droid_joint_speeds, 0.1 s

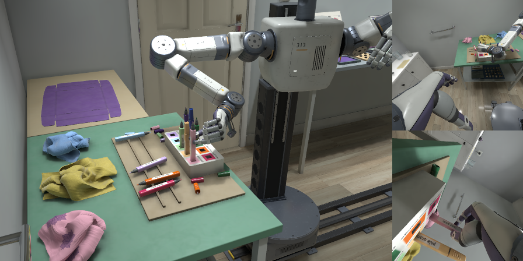R joints 35 92 -75 138 -22 -91 34, 399 -511 932, 20 -96 -18, 98 21 1, 4, tips 15 33 125, 16 59 126, 7 45 65, -10 41 58, -22 42 52. L joints -34 133 60 113 145 -55 5, 401 79 1164, -31 -16 -94, -60 80 6, 96, tips 15 12 123, 21 -106 124, 4 -106 125, -13 -107 122, -28 -104 102. Torso joints 637. Base. Camera 1357 -707 1456, -87 18 -45, 20 98 0

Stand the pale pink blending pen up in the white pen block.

[-0.17, -0.21, -0.14, -0.22, -0.26, -0.05, 0.16, 1.00, 0.000, 0.000, 0.000, 0.000, 0.000, 0.000, 0.000, 0.000, 0.000, 0.000, 0.000, 0.000, 0.000, 0.000, 0.000, 0.00, 0.01, 0.00, -0.01, 0.00, 0.00, 0.00, 0.00, 0.000, 0.000, 0.000, 0.000, 0.000, 0.000, 0.000, 0.000, 0.000, 0.000, 0.000, 0.000, 0.000, 0.000, 0.000, -0.001, 0.000, 0.000, 0.00]
